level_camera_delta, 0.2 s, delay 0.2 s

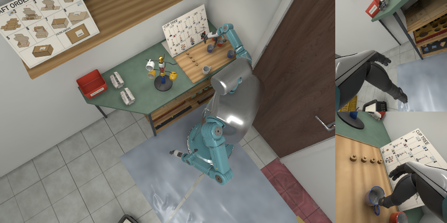R 311 1679 1278, -1 100 1, -97 -1 25, 69, tips 15 5 124, 23 89 125, 7 89 126. L 26 1852 339, 0 100 0, 89 0 -46, 96, tips 15 12 123, 21 -106 124, 4 -106 125. Base. Camera 2586, -3 93 36, 100 3 0

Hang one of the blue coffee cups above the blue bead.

R512527505499499499501t500500500i500500500m500500500 L500500500i500500500m500500500 B500500500
